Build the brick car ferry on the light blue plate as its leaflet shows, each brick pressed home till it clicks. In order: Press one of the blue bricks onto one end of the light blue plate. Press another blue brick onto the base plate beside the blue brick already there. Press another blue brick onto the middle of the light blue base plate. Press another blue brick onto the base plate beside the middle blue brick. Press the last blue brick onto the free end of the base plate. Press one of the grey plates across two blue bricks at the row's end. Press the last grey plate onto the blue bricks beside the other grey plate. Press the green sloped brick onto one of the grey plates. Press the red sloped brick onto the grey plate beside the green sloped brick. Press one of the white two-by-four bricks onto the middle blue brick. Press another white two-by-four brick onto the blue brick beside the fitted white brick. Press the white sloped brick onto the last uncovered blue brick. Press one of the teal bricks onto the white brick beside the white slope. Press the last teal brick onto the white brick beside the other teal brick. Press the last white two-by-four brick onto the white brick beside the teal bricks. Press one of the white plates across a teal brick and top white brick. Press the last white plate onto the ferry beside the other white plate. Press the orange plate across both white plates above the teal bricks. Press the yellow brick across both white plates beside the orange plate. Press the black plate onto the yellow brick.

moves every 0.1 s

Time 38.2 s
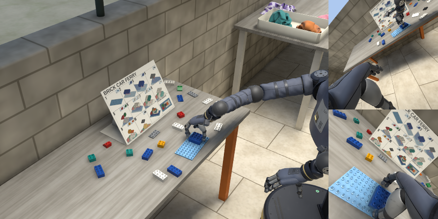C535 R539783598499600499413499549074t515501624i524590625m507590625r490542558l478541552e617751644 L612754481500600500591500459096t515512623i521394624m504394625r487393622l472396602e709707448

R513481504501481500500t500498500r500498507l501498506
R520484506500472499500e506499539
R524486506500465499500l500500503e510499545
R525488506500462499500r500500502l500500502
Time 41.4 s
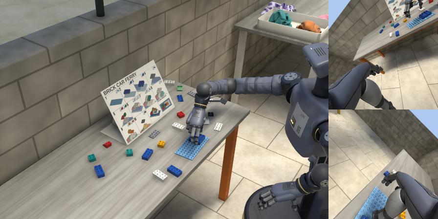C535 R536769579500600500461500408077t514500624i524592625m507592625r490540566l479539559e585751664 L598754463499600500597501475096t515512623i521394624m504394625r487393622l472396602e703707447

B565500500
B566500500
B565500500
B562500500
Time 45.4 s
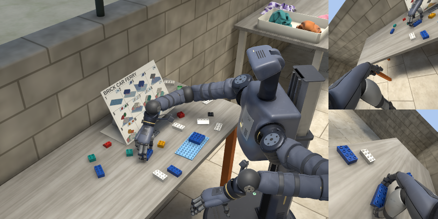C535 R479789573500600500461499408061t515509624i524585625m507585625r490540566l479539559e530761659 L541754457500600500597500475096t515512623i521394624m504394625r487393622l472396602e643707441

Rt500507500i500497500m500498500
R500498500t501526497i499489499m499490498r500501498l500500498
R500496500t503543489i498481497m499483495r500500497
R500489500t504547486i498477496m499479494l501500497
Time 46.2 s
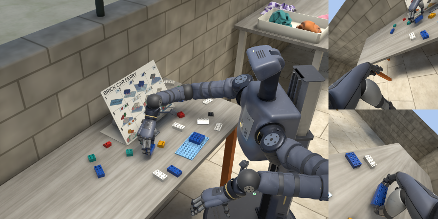C535 R482782574499600500468499405057t515512625i524583625m506584625r490540561l479540555e529758661 L541754457500600500597500475096t515512623i521394624m504394625r487393622l472396602e643707441

R539489513500473499500t504546486i498475496m499477494l500500498
R541493514500469499500t504544487i498476496m499478495r500501497l500500498
R540495513500467499500t504542488i498477497m499479495l500501498
R539496513500467499500t504540489i498478497m499480495
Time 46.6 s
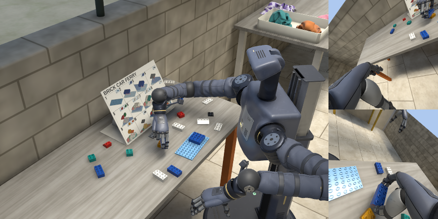C535 R501777580499600499516499401057t515511625i524583625m507584625r490541558l479540552e532758666 L541754457500600500597500475096t515512623i521394624m504394625r487393622l472396602e643707441

R538497513501466499500i498479497r499501499l500501499
R539497513501466499500t504539490r499501499l500501499e500498501
R540497513500467499500t503539490m500481496e500498501
R539498513500470499500r500501499l500501499
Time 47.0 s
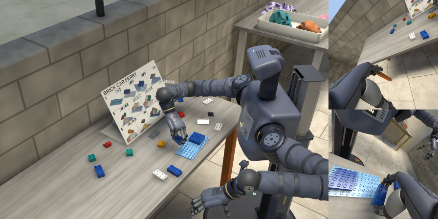C535 R519775585500600499562500422058t515511625i523583625m506584625r490542557l478541551e533757667 L541754457500600500597500475096t515512623i521394624m504394625r487393622l472396602e643707441

R538501513501474499500
R533505511501479500500
R526510508500485499500
R515512505500491499500t503540489i499478497m499480495r500501500
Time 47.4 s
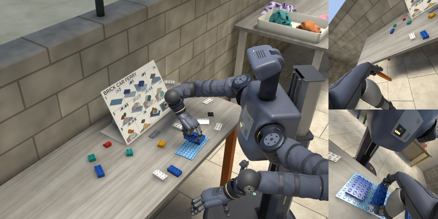C535 R533777590500600500584500445058t515511625i523583625m506584625r490542556l478542551e534759668 L541754457500600500597500475096t515512623i521394624m504394625r487393622l472396602e643707441

R505512502
R501508500
hold
R500500500500499500500
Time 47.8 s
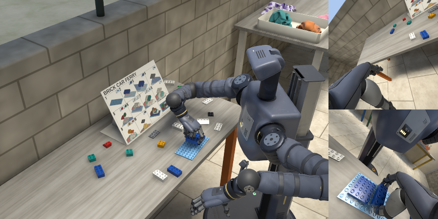C535 R534781591500600500585500448057t515511625i524583625m506584625r490543556l478542551e535761669 L541754457500600500597500475096t515512623i521394624m504394625r487393622l472396602e643707441

R500500500
hold
R500501500
R500505500
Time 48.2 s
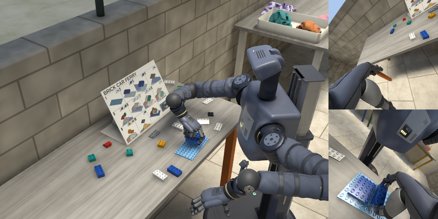C535 R534781591500600500586500449057t515511625i524583625m506584625r490543556l478542551e535761668 L541754457500600500597500475096t515512623i521394624m504394625r487393622l472396602e643707441

R500509501
R500511501
R500511501
R500508501
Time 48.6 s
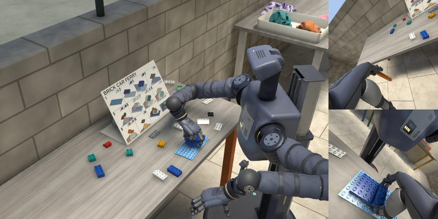C535 R534786591500600500586500449057t515511625i524583625m506584625r490543556l478542551e537763669 L541754457500600500597500475096t515512623i521394624m504394625r487393622l472396602e643707441

R501505501
R501504501501500501500
R500504501
R500503500500500500500
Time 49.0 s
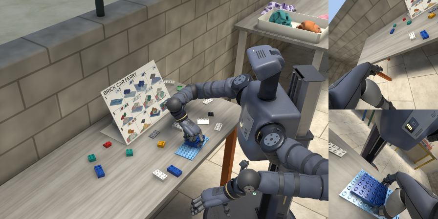C535 R535787591499600501586501449057t515511625i524583625m506584625r490543556l478542551e538763669 L541754457500600500597500475096t515512623i521394624m504394625r487393622l472396602e643707441

hold
hold
R500506500t502541489
R500511500
R500515501
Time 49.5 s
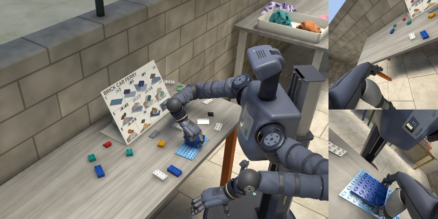C535 R535788591499600500586501449057t515511625i524583625m506583625r490543556l478542551e538764670 L541754457500600500597500475096t515512623i521394624m504394625r487393622l472396602e643707441

R500517501t503542488m500480495
R500516501
Rt504546486i498477496m500479495
R499515501t504548485i498476496m499478495
hold
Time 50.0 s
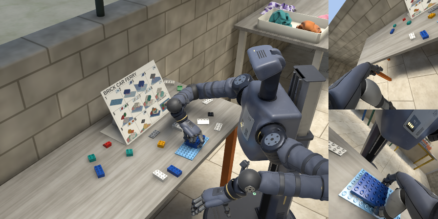C535 R535789591499600500586500449057t515510624i524582625m506582624r490543556l478542551e538764670 L542754457499600500597501475096t515512623i521394624m504394625r487393622l472396602e643707441

hold
Lr500502500
Li501500500m501500500r500520501l501508504
Li502500500r501552487l503537506
Lm502500500r502563457l507561486
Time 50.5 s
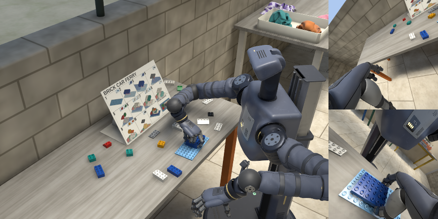C535 R535789591499600499586500449057t515510624i524582625m506582624r490543556l478542551e538764670 L542754457499600500597501475096t515512623i522395624m505394625r488416622l473407607e643707441

Li502500500r502544447l506555457
Lr502516459l505528452
Lr501502486l501504471
Lr500500498l500499491
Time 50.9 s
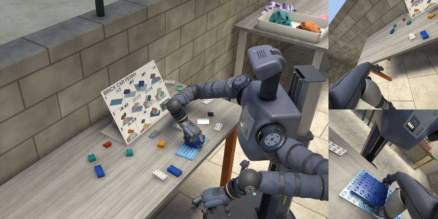C535 R535789591499600499586500449057t515510624i524582625m506582624r490543556l478542551e538764670 L542754457499600500597501475096t515512623i524395624m506394625r490461569l479461561e643707441

R499514501t503538492i499482498m500483497 L498501502t500496501i500507501m500504500r500499497l500500497
R499508500t501513499i500494500m500494500 L495503510500501500500t500489501i500508501m500512500
R500502500t500499500i500501500m500501500 L490506521500502500500i500507501l500500499
R500501500500500500500t500498500i500502500m500502500 L485509536500504499500t500494500i500505500m500505500
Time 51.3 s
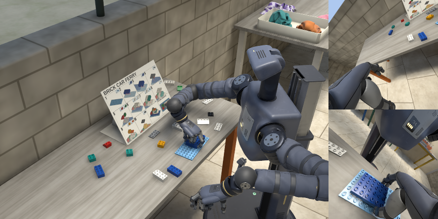C535 R535788591499600500586501449061t515508624i524584625m506584624r490543556l478542551e538764670 L539756464500600500596500473083t515502624i524403626m506405625r490460566l479461559e641707440

R500500501t500497500i500503500m500503500 L483511547500506500500t500496501i500503500m500501500
R500491501t500497500i500504500m500504500 L482514553500507500500t500499500m500501500
R500480503500502500500t500490499i500511500m500511500r500498503l500498504 L481514554500508500500
R497474514500506500500t500493500i500508500m500508501r500497504l500499503 L480515554500510500500
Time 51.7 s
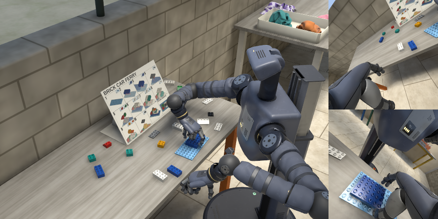C535 R535783592499600500584501447075t515502624i524592625m506591624r490542558l478541552e537762670 L531762487500600500592500462080t515500624i524405625m506405625r490460566l479461559e621718432

R494473528500510499500t500496500i500504500m500504501r500498506l501498506 L480515555500510500500
R491475542500516499500t500501501i500499500 L480514556500510500500e422566508
R490479551500521500500r500500503l500500503 L480513556500510501500e427551519
R491482553500523500500r500500502l500500502e546472548 L481513556500510501500
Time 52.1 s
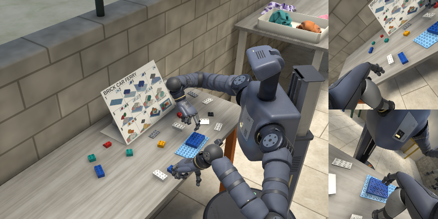C535 R531772612499600500567500426077t515501624i524593625m506593625r490540563l478540557e548754686 L522768511500600500585500448080t515501624i524405625m506406625r490460566l479461559e588746434

R491483552500524500500r500500502l500500502e550467543 L481514556500510500500
R490483551501526500500r500500502 L481514554500509500500
R490484551501526499500r500500502 L482514551501508500500
R491484551500525499500l501500501 L485511544501506500500
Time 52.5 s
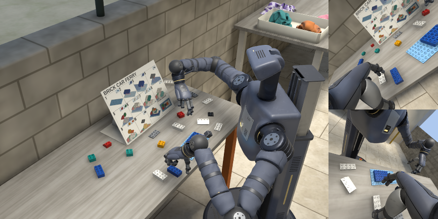C535 R527764635500600500534500406077t515501625i524593625m506593625r490540565l478540559e571738702 L514774535501600500578499437080t515501624i524405625m506406625r490460566l479461559e563759450

R491484551500524500500 L488509535500504500500
R491484550501522500500 L492506525500503501500
R491484548501520500500 L495504516
R492486541500516500500 L497503507
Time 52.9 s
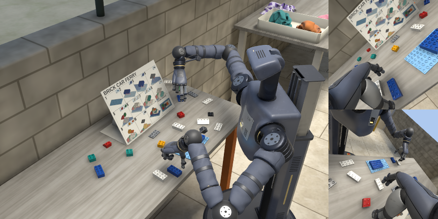C535 R523757656500600500501500400077t515501625i524593625m506593625r490540566l479539560e590723707 L511776545500600500576499435080t515501624i524405625m506406625r490460566l479461559e554762460

R494489533500511500500
R496493523501506500500
R497496515501503500500
R498498507500502500500
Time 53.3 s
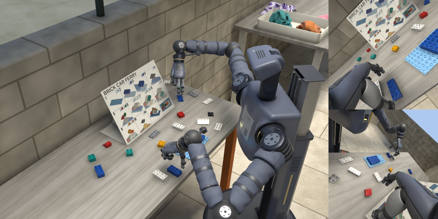C535 R521754666500600500492500400077t515501625i524593625m506593625r490540566l479539560e595719706 L511777545500600500576500435080t515501624i524405625m506406625r490460566l479461559e554762460

R500499502
hold
hold
L501508500
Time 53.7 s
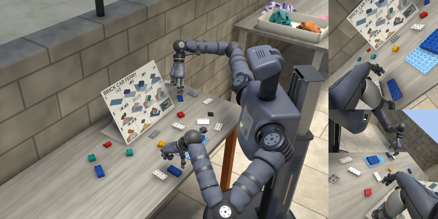C535 R521754666500600500492500400077t515501625i524593625m506593625r490540566l479539560e595718706 L511777545500600500576500435080t515501624i524405625m506406625r490460566l479461559e554762460

L502517500
L501523500
R500500500 L501525500
L501520499
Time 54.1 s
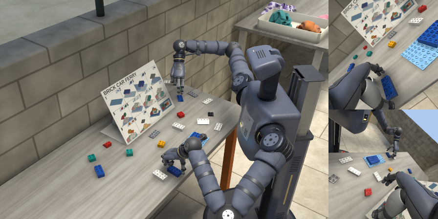C535 R521754666500600500492500400077t515501625i524593625m506593625r490540566l479539560e595718706 L511786545500600500576500435080t515501624i524405625m506406625r490460566l479461559e558766459

L500513500
L500507500
hold
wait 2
Lt500491500i500508500m500508500
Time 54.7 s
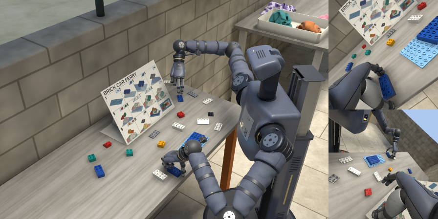C535 R521754666500600500492500400077t515501625i524593625m506593625r490540566l479539560e595718706 L511789545500600500576500435080t515501624i524405625m506406625r490460566l479461559e559768459

Lt500487500i500512500m500512500
L500499500500500501500t500487500i500511500m500512500
Lt500488500i500511500m500512500
L500499500t500492500i500502500m500503499
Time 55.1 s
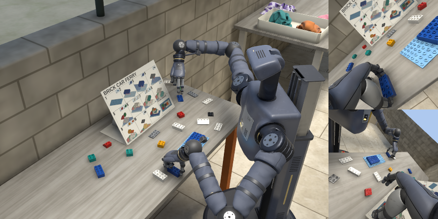C535 R521754666500600500492500400077t515501625i524593625m506593625r490540566l479539560e595718706 L511789545499600500576500435060t515491624i524416626m506416626r490460566l479461559e559768459

L500496500t501473496i499510499m500510497r500500497l500499498
L500489500t503456489i498518498m500518495l501500497
L502482503500500499500t504453486i498522496m500522494r500500497l501500497
L507478515500498499500t504453485i498526495m499525493r500500497l501499498
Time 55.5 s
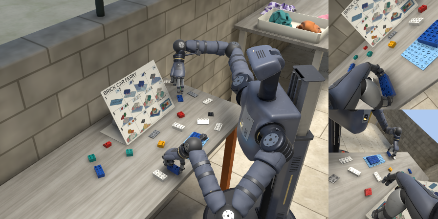C535 R521754666500600500492500400077t515501625i524593625m506593625r490540566l479539560e595718706 L512785545500600500576500435057t515488624i524416625m506416625r490460563l479461557e557766460

L514478529500497500500r500500497l501500498
L520483542500495500500r500500497l500500498
L524488551500493500500r500500497l500500498
L525491554500492500500
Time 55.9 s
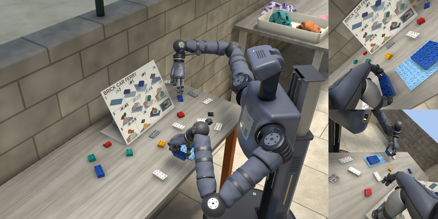C535 R521754666500600500492500400077t515501625i524593625m506593625r490540566l479539560e595718706 L520777562500600500581500441057t515488625i523416625m506416625r490460560l479460554e544766476

L524494552500493500500t504456486i498524496m500523494r500499497l500499498e470491556
L521501544500495500500t504458488i498523497m500522495l500499498e475480541
L516507533500497501500t503459489i499522497e482478528
L509511519500498500500t503460489m500521495r499499499l500499499e490483513
